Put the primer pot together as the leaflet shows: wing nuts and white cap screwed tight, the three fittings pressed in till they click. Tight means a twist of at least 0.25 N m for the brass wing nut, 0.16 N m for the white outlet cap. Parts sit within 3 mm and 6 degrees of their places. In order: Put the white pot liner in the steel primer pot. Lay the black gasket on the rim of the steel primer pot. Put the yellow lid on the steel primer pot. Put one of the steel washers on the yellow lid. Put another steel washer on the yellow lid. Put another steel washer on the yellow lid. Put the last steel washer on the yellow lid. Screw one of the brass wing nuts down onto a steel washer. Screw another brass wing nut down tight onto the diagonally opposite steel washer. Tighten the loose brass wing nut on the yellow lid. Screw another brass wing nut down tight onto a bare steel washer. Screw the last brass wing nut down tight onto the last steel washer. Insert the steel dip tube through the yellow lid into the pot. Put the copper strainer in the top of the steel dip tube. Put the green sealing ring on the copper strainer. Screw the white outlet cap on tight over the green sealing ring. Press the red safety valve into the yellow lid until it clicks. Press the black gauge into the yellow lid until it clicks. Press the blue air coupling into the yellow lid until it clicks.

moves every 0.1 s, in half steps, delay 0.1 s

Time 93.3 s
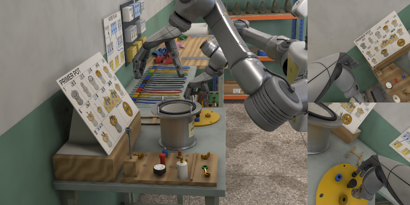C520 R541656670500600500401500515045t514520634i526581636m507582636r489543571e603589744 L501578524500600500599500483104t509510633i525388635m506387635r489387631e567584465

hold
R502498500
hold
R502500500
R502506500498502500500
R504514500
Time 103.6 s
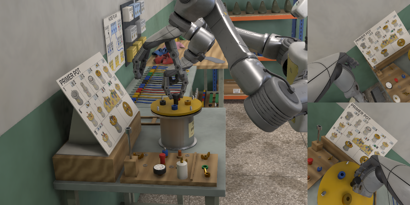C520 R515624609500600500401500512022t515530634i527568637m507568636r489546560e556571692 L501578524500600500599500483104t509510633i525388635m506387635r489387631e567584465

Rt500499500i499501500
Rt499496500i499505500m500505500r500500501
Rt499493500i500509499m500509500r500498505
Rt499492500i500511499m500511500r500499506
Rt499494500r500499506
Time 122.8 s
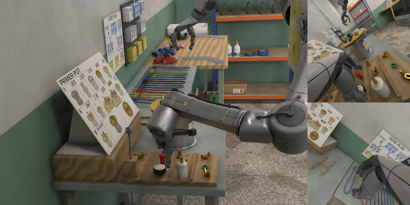C520 R531599711500600500401500515044t514520634i526581635m507581636r489544571e630530750 L504653542500598519502519402048t512492633i516403635m507453580r489457571e580602470

L516490537482500499500t503490490i500510490
L518496537484500501500t502490494i500509491
L518502537486500501500t502491497i501510495
L522508537488500499500t501493499i501510498
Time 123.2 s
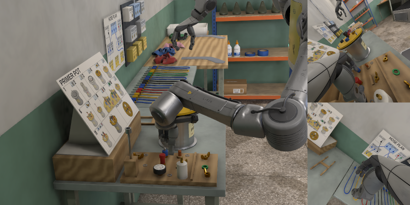C520 R531599711500600500401500515044t514520634i526581635m507581636r489544571e630530750 L507652549500600507502507400028t515479623i516417624m507453580r489457571e577601471

L524510541492500500500i501510500
L529516550496500500500i501510500
L535520558498500500500t500497500i500505500
L535522556498500500500t501495500i501505500
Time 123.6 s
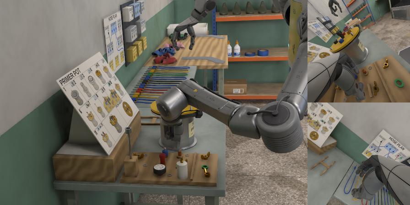C520 R531599711500600500401500515044t514520634i526581635m507581636r489544571e630530750 L513655559501600501502501400017t516474622i518430624m507453580r489457571e575604474

L531524550
L524524537t501496500
L519524525t501496500
L513522517t501496500
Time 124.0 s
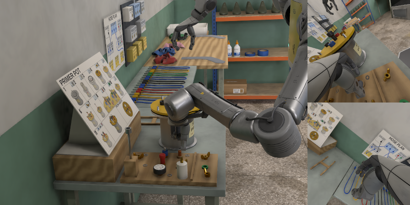C520 R531599711500600500401500515044t514520634i526581635m507581636r489544571e630530750 L518660569501600500502500400010t517469622i519433624m507453580r489457571e575610479

L508520508500500502500t500497499i500505498m500500499r500500499
L504512502t500499500i500501500m499500500r500499500
L502504500t500499500i500502499r500499500
Li500498501m500500501r500500501
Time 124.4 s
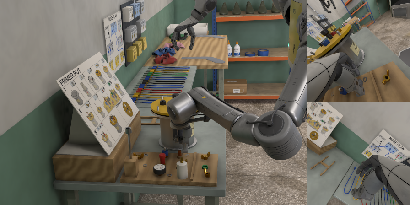C520 R531599711500600500401500515044t514520634i526581635m507581636r489544571e630530750 L519664571500600500502500400005t517466622i519435623m507453580r489456571e576612481

hold
hold
L506506498
L510514497
L508520496
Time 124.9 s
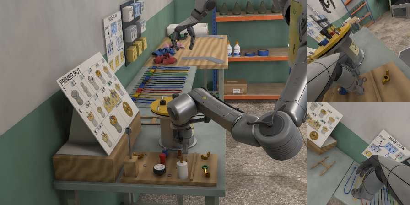C520 R531599711500600500401500515044t514520634i526581635m507581636r489544571e630530750 L520665571500600500502500400005t517465622i519434624m507453581r489456572e576613481

L506522498
L504518498
L502512498
L502506498
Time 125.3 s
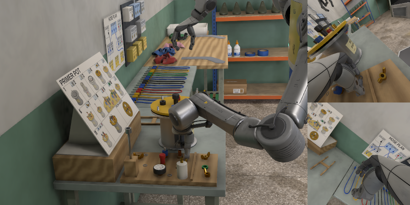C520 R531599711500600500401500515044t514520634i526581635m507581636r489544571e630530750 L521670571500600500502500400005t517465622i519434624m507453581r489456572e578614482

hold
Lt500499500i499501500
Lt501496501i500504501
hold
Lt501496500i501504500
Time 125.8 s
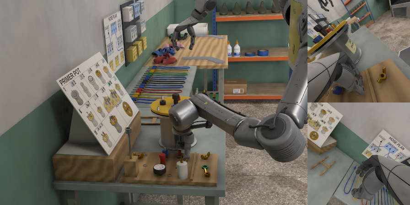C520 R531599711499600500401499515044t514520634i526581635m507581636r489544571e630530750 L521670571500600501502501400002t517463622i519436623m507453580r489456572e578615482

L502504496498500500500t501495500i501505500
Lt500499500i500501500
Lt500496499i500503499m500500498r500500498
L502504496t501494498i501505498m500500496r500500497
